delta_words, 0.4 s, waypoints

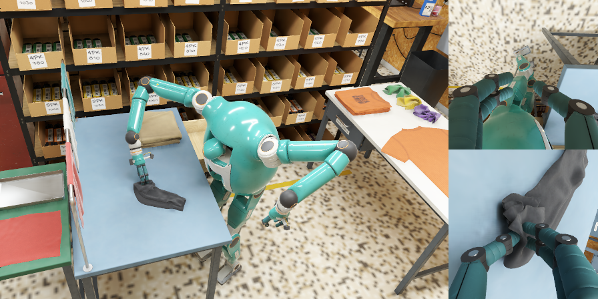R -271 1445 1383, 30 80 -52, 40 -60 -69, 1, tips 0 -12 145, 12 7 147, -12 7 147. L 343 1318 1062, -8 97 25, -95 0 -31, 27, tips 0 23 146, 12 -21 147, -12 -21 147. Base. Camera 2279, 6 65 76, 100 -10 0

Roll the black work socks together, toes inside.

R left 13 away 30 tipaway 2 cw 4 tipleft 1 close 1t500525486i500478488m500479489 L right 0 tipaway 0i500500500m500500500
